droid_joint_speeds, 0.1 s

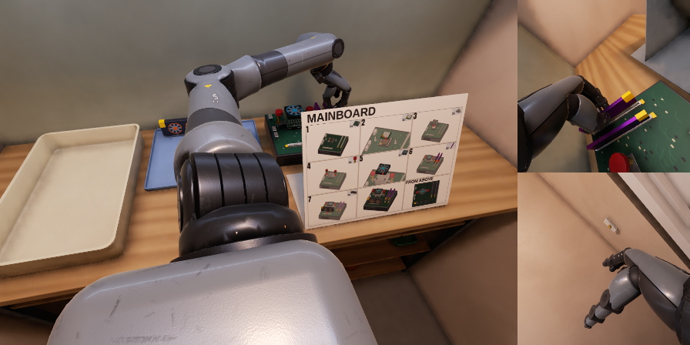R joints -3 30 35 138 -134 53 -93, 513 -296 404, 79 61 -4, 61 -79 8, 96, tips 17 -13 122, 29 106 123, 6 107 125, -18 107 121. L joints -15 80 18 74 98 -58 -30, 440 705 110, -1 0 -100, -100 4 1, 1, tips 17 -40 121, 24 -58 124, 6 -57 123, -14 -43 56. Torso joints 646. Head 79 49. Camera 65 77 578, 13 64 -75, 98 -19 0

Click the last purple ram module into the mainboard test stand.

[0.00, 0.00, 0.00, 0.00, 0.00, 0.00, 0.00, 0.00, 0.000, 0.000, 0.000, 0.000, 0.000, 0.000, 0.000, 0.000, 0.000, 0.000, 0.000, 0.000, 0.02, -0.07, 0.05, -0.04, 0.06, -0.02, -0.17, 1.00, 0.000, 0.000, 0.000, 0.000, 0.000, 0.000, 0.000, 0.000, 0.000, 0.000, 0.000, 0.000, 0.000, 0.00, 0.00]
